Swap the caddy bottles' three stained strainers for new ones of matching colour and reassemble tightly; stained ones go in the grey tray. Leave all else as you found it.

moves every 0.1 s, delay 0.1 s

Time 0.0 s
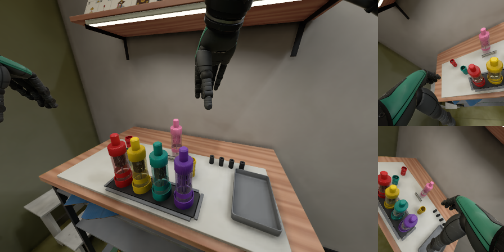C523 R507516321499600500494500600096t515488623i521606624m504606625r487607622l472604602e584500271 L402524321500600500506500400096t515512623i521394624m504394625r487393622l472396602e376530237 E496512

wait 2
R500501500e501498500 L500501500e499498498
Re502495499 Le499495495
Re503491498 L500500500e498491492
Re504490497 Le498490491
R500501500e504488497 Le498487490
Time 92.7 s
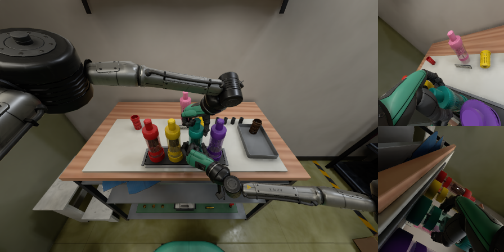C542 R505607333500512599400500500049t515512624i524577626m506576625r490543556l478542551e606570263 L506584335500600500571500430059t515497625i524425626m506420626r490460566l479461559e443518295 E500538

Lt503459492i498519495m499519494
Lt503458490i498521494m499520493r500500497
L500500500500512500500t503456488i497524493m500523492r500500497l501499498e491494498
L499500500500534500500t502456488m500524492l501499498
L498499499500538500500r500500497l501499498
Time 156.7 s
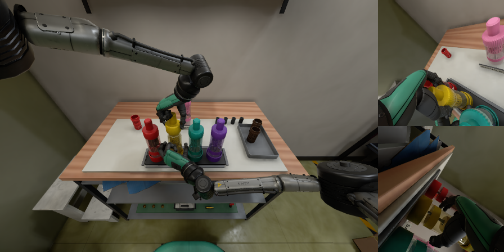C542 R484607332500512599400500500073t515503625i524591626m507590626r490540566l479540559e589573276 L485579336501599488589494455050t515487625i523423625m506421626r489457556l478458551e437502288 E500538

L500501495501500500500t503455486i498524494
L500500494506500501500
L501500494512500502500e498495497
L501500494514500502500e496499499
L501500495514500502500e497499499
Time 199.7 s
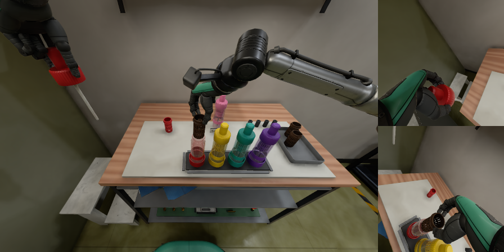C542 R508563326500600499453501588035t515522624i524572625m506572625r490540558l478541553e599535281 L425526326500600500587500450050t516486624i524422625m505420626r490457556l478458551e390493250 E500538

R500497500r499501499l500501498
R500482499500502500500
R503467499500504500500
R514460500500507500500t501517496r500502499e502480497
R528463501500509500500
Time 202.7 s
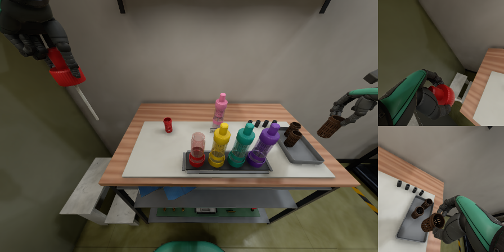C542 R633576332500600499531501595035t515522624i524572625m506572625r490543556l478542551e627533224 L425526326500600500587500450050t516486624i524422625m505420626r490457556l478458551e390493251 E500538

R500545500501506500500
R499534500501505500500
R499524500500504500500
R499515500
R500508500500501499500
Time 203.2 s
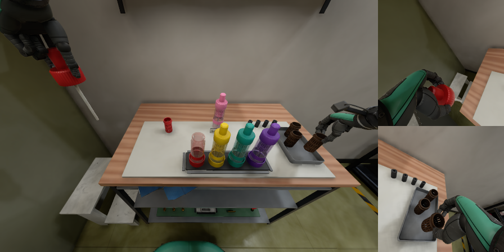C542 R633594332500600500540500592035t515522624i524572625m506572625r490543556l478542551e627534225 L425526326500600500587500450050t516486624i524422625m505420626r490457556l478458551e390493251 E500538

R500503500
hold
hold
hold
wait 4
R504508500
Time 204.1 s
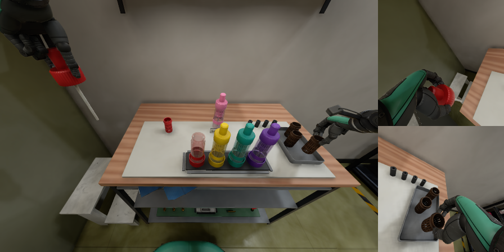C542 R633596333500600500540500591035t515522624i524572625m506572625r490543556l478542551e627535226 L425526326500600500587500450050t516486624i524422625m505420626r490457556l478458551e390493251 E500538

R506517500
R506520500
R504516500
R502512500
R500509500t501513497i499494499m500493498
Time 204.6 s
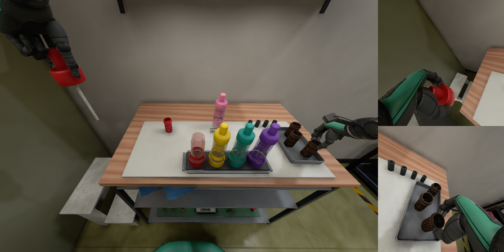C542 R635604332500600500540500591035t515522624i524572625m506572625r490543556l478542551e627535227 L425526326500600500587500450050t516486624i524422625m505420626r490457556l478458551e390493250 E500538

R500505500t500504499i500498499m500498499
R500502500500501500500t500499500i500501500m500501500
Rt500499500i500501500m500502500
Rt500498500i500502500m500503500
Rt500498500i500502500m500503500
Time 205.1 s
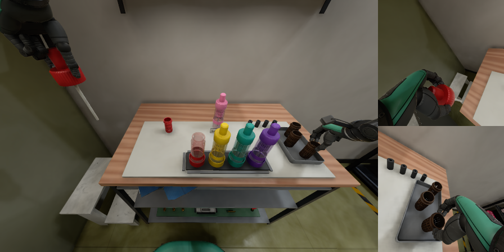C542 R635606333500600500541500591039t515520624i524573625m506573625r490543556l478542551e627536228 L425526326500600500587500450050t516486624i524422625m505420626r490457556l478458551e390493251 E500538

Rt500494500i500506500m500505500r500499501l500499501
Rt500493500i500508500m500506500r500499502 Lt501456485i497522495m501526491
Rt500495500i500506500r500498506l501498505
Rt500498500i500502500m500502500r500499504l501499504
Rl501499506
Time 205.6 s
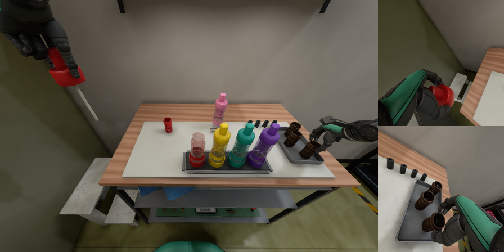C542 R635606333500600500541500591053t515513624i524581625m506580625r490541560l478540554e627536228 L425526326500600500587500450050t514486624i523422625m507420626r490457556l478458551e390493251 E500538

Ri500499500r500498503
Rr500498503l500499504 Lt505456485
R500491499500499500500r500499503l500500502
R499475499500497500500r500500502l500500501
R487469503500495500500
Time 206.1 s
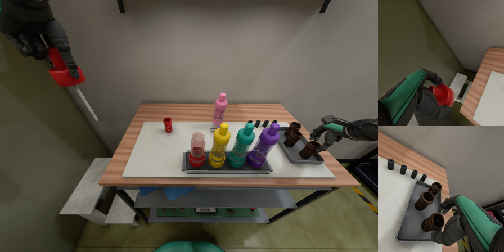C542 R635604332500600500540500592053t515513624i524580625m506580625r490539564l478539559e627536227 L425526326500600500587500450050t513486624i523422625m508420626r490457556l478458551e390493250 E500538

R467477509500492500500r500501501
R451489513500489500500r500501501 Lt506455485
R444496516500489500500
R443499516500489500500
R443500515500489500500
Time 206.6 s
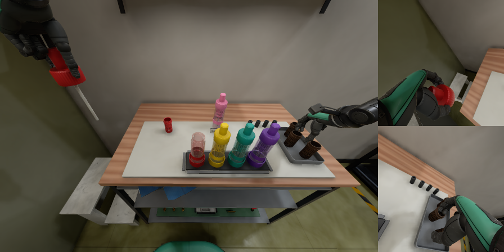C542 R615596338501600500525500597053t515513624i524580625m506580625r490540566l478539559e627536230 L425526326500600500587500450050t515486624i523422625m508420626r490457556l478458551e390493251 E500538

R443499515500490501500
R443500515500490501500
R443500515500489500500e491509532
R443499515500489500500
R443499515500490500500
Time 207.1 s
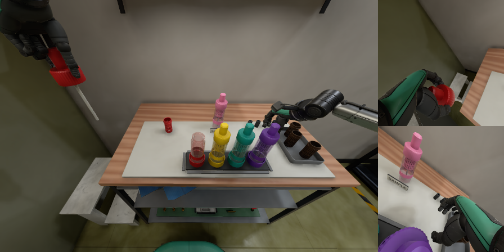C542 R582595347500600500504500600053t515513624i524580625m506580625r490540566l478539559e623543248 L425526326500600500587500450050t515486624i523422625m508420626r490457556l478458551e390493251 E500538

R444500515500490500500 Lt506455485
R444500515500489500500
R443499515500489500500
R443499515501490501500e476506535
R443499515501490501500
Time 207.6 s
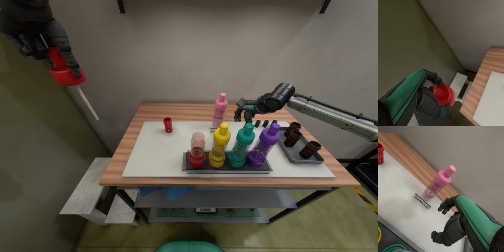C542 R555595354500600499487501599053t515513624i524580625m506580625r490540566l478539559e615548263 L425526326499600500587500450050t518486625i523422625m508421625r490457556l478458551e390493251 E500538

R444499515500490500500
R444500515500489500500
R443500515501489500500
R443500515501490500500
R443499515501490500500e459500527
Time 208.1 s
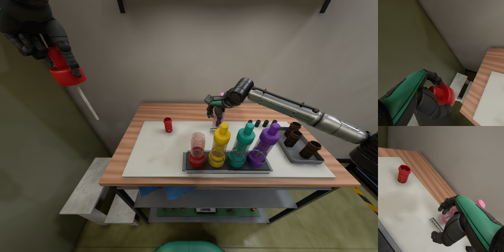C542 R525596362500600499468501595053t515513624i524580625m506580625r490540566l478539559e598551280 L425526326499600500587500450050t518486625i523422625m508421625r490457556l478458551e390493250 E500538

R444499516500490501500e457498524 Lt502455485i498521496m498525492
R444499516500489501500e454498521
R444500515501489500500e451498518
R443499515501490500500
R444499516501490500500
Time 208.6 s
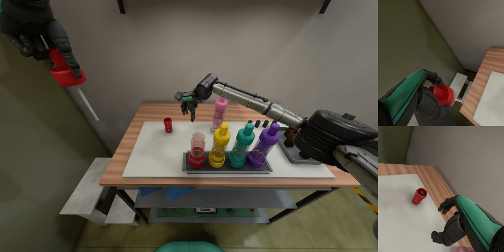C542 R492596371501600499449501586053t515513624i524580625m506580625r490540566l478539559e568550294 L425527327499600500587500450050t518486625i523422625m506421625r490457556l478458551e390493251 E500538

R447501515501490501500
R453505514501491501500
R466510510501492501500e456493499
R483513505501495500500e476494499 Lt501455485
R497511503501497500500e492498500
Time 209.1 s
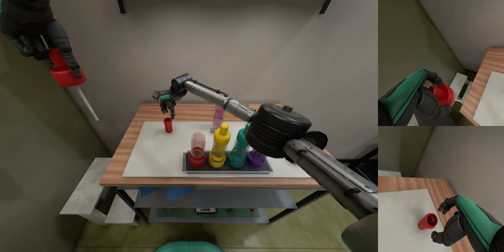C542 R472599376500600499436501577052t515513624i524580625m506580625r490540566l478539559e543547295 L425527326500600500587500450050t517486625i523422625m506421625r490457556l478458551e390493251 E500538

hold
R501501501
hold
R500500500
R500504499
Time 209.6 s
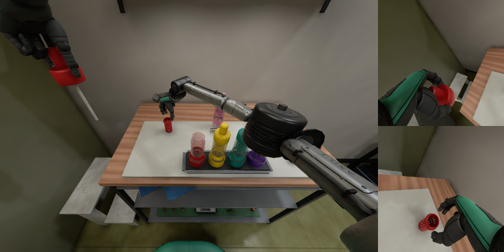C542 R471601377500600499435501576052t515513624i524580625m506580625r490540566l478539559e542547295 L425526326500600500587500450050t516486625i523422625m506421625r490457556l478458551e390493250 E500538

R499511498
R498515498t500503500i500499500m500499500
R499512499t501508499i500496500m500496499r500500499l500500499
R499507500t500505500i500495500m500495500r500500501l501500500
R500502500500501500500t500504500i500495500m500495500
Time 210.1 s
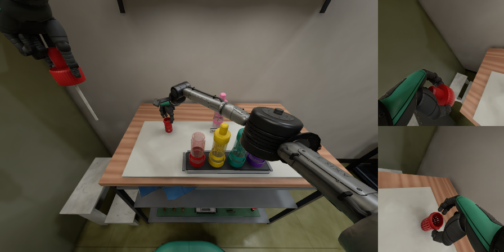C542 R471606376500600499435501576046t515517624i524578625m506578625r490540565l478539559e542549295 L425526326500600500587500450050t516486625i523422625m506421625r490457556l478458551e390493250 E500538

Rt499503500i500495500m500496500r500500501l500500501
R501500500t500503500i500495500m500495500 Lt501455485
Rt500503500i500495500m500495500
Rt500498500i500501500m500496500
Rt500501500i500499500m501500500
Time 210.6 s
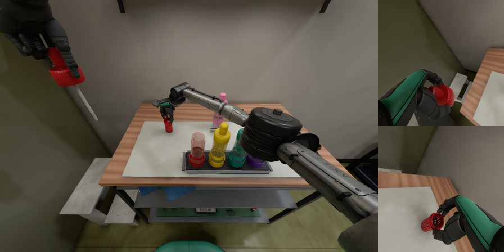C542 R471606376500600499436501577037t515520624i524572625m506571625r490540566l478539560e541550294 L425526326500600500587500450050t515486624i523422625m506420626r490457556l478458551e390493251 E500538

Rt501508499i499497499m500498499r500500499l501500499
R500498500t501515497i499493498m500495498r500500497l501500497
R500496500t501512498i499494499
R500494500t501512498i500493499m500494498r500500497l501500497
R500492499r500500497l501500498
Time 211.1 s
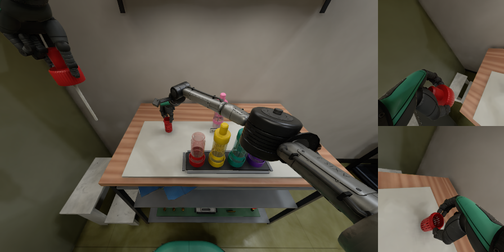C542 R471606376500600499436501577035t515521624i523572625m506572625r490540564l479539557e541549294 L425526326500600500587500450050t515486624i523422625m506420626r490457556l478458551e390493250 E500538

R500492499m500493498r500500497l500500498
Rt501513498r500500497l500500498
Rr500500497l500500498
Rl500501498
Rt501514497i499493499r500501497l500501498
R500491500m499492498l500501498
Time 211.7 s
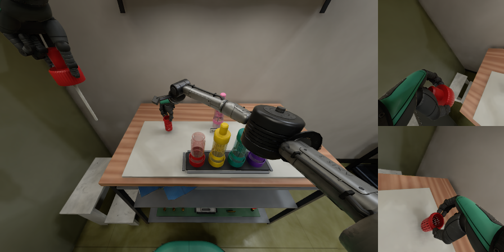C542 R471603376500600499436501577035t515521624i524572625m507571625r491540559l479540554e542548295 L425526326500600500587500450050t515486624i523422625m506420626r490457556l478458551e390493250 E500538

R500475500500499500500e504484502
R500459499501498500500t501514497i499492498r499501499l500501499e507475504 Lt504455485
R501449499501497500500t501515497m500492497l500501499e507473503
R502447498500497500500t502517497i499490498m500493498r499502499e504475502
R502446496499496500500
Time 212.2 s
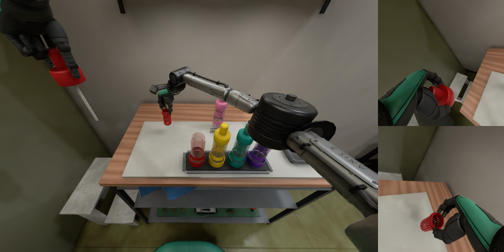C542 R471589376500600500434500575034t515522624i524572625m506569625r490541557l478541551e544541296 L425527327500600500587500450050t515486624i523422625m506420626r490457556l478458551e390493251 E500538

R507449489500496500500
R514454480500496500500
R522463471500496500500
R528473463499496500500
R531482458499497500500
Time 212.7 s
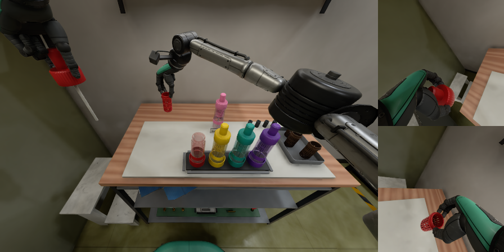C542 R478563367500600501429499570033t515522625i525572625m506569625r490543556l478542551e562530296 L425527326500600500587500450050t515486624i523422625m506420626r490457556l478458551e390493250 E500538

R532491456499497500500
R532497455499497500500
R532499455499497500500
R532500455499497500500
R532501456499497500500t501517496i498489498e543502477
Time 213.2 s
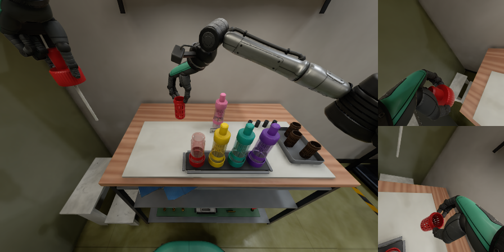C542 R492559347500600501426499567033t515522625i525572625m506569625r490543556l478542551e583532291 L425526326500600500587500450050t515486624i523422625m506420626r490457556l478458551e390493250 E500538

R530502459499497499500
R526503464499497499500
R519506473
R511509484498499500500
R504509493498499500500
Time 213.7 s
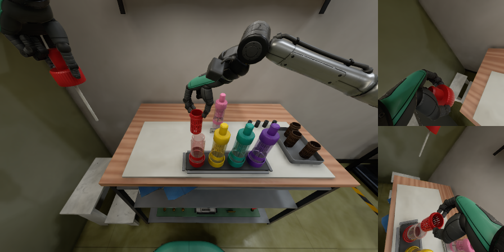C542 R506560328500600502423499563033t515522624i524572626m506569625r490543556l478542551e601534280 L425527327500600500587500450050t515486624i523422625m506420626r490457556l478458551e390493251 E500538

R501506498499499500500 Lt505455485
hold
hold
hold
R501503501
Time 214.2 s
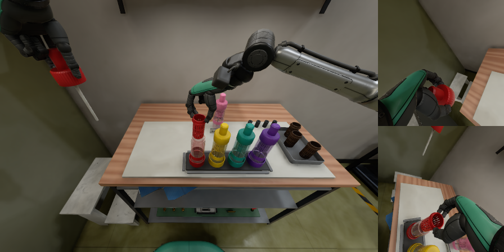C542 R508562326500600500422500563033t515522624i524572626m506569625r490543556l478542551e603535278 L425527327500600500587500450050t516486625i523422625m506421626r490457556l478458551e390493251 E500538

R502508503
R502512503
R501513501
R500512500
R500511500500504500500
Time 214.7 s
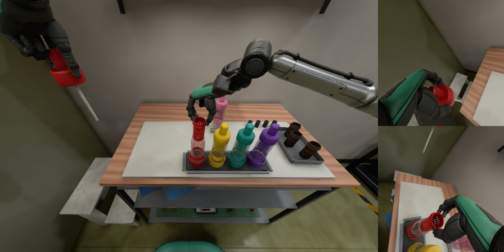C542 R508567327500600500422500563033t515522624i524572626m506569625r490543556l478542551e603537278 L425527327500600500587500450050t516486625i523422625m506421626r490457556l478458551e390493251 E500538

R500509499500522500500
R500506499500542500500
R500504499500553500500e480488516
R499505499500549500500
R499513500500514500500
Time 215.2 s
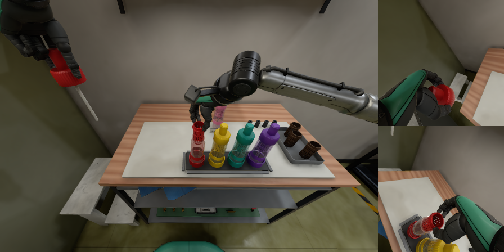C542 R508571327500600500470500595033t515522624i524572626m506569625r490543556l478542551e597535283 L425527327500600500587500450050t516486625i523422625m506421626r490457556l478458551e390493251 E500538

R499522501500476499500
R502525501500456499500 Lt502455485
R502520500501454500500e518511484
R501513500501465501500e512506489
R499507501501479501500t501513497i499492498m501495498
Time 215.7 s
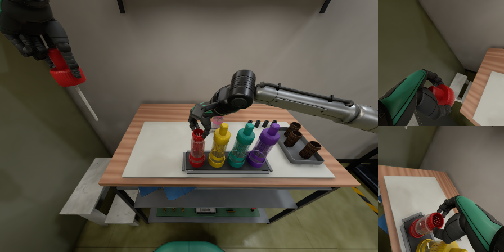C542 R508581327501600500436501577033t515522624i524572626m506569625r490543556l478542551e603540278 L425526326500600500587500450050t516486625i523422625m506420626r490457556l478458551e390493251 E500538

R499503500500490501500t500504499i500497499m500498499
R500501500t500499500i500501500m500501500
R501500500500500500500t500499500i500502500
Rt500499500i500502500m500502500
Rt500498500i500502500m500503500
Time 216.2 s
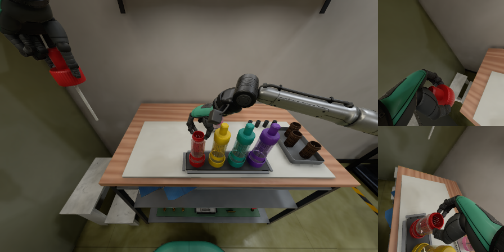C542 R508583327500600500422500563037t515520625i524573626m506570625r490543556l478542551e605541276 L425526326500600500587500450050t516486625i523422625m506420626r490457556l478458551e390493251 E500538

Rt500495500i500505500m500507500r500499501l500499501
Rt500493500i499506500m500509500r500497503
Rt500495500r500498506l501498505
Rl501499504
R500498498501500500500i500501500
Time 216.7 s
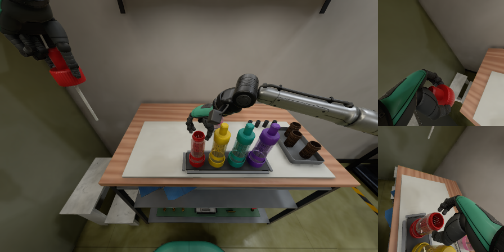C542 R508583327500600500422500563051t515514625i524580626m506580625r490540559l478540553e605541276 L425526326500600500587500450050t516486625i523422625m506420626r490457556l478458551e390493251 E500538

R499490492503499499500t500494500i500506500m500506500r500500502l501499503
R498482484507497498500t500489500i500511500m500510500r500500502 L500500499501500499500
R498485477512495496500i500509500r500500502l500499503
R498498473516494494500r500500502
R498518477517493493500r500500502 L500499499
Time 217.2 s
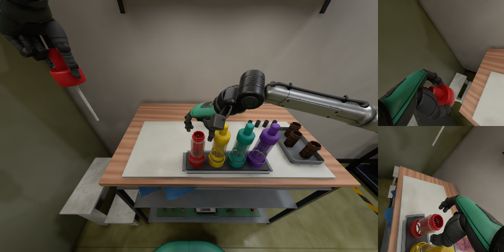C542 R508578321503599510420496560070t514505625i523589626m506589625r490540564l479539558e606539275 L425527326500600500587500450050t516486625i523422625m506420626r490457556l478458551e390494250 E500538

R499533483517493493500
R499539488517493494500e502517495
R499537490517493494500 L503500500
R499528493517493494500 L516499500
R500519494518493494500 L532499499
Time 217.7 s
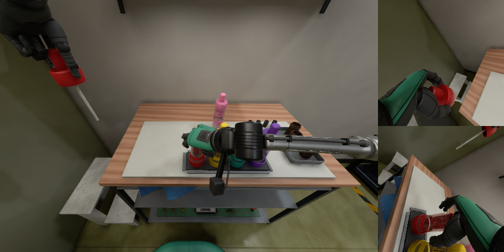C542 R507592314511591541412489547073t514502624i523590626m506590625r490540566l478539559e608546272 L425527326501600500587500450050t516486625i523422625m506420626r490457556l478458551e390494250 E500538

R501514496518493494500 L547499500
R501514497518493494500 L555500500e534480519
R500515499518493494500 L558499500e539479519
R500515499518493493500 L558499500500500500500e541482520
R500513500518493493500 L558499500e543486520
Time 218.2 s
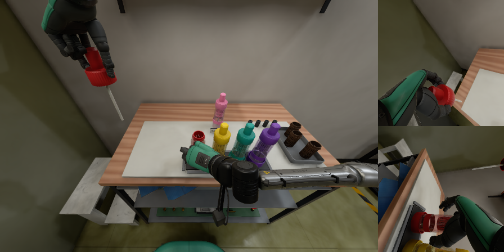C542 R507600313513571569406487531073t514502624i524590626m506590625r490540566l478539559e608554269 L448526326500600500587500450050t516486625i523422625m506420626r490457556l478458551e404485259 E500538

R500512501518493494500 L558500499e545489519
R501510502518493494500 L558499499e547492517
R501507502518493494500 L558499500e548495515
R501506502518493493500 L558499500e550498513
R501505502517493494500 L559500500e552501511
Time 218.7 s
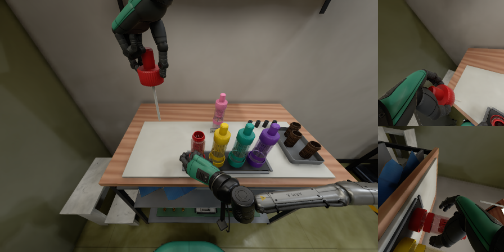C542 R507605314510544589402490515073t514502624i523590626m506590625r490540566l478539559e608560266 L479527326500600500587500450050t516486625i523422625m506420626r490457556l478458551e428480268 E500538

R501505503516493494500 L557502500e552504509
R501505502515494495500 L554506500e549510509
R501503502512495496500 L539516500500500500500e532516514
R500502502509496497500 L523526500e514521519
R499501502505498498500 L508525501e501517516
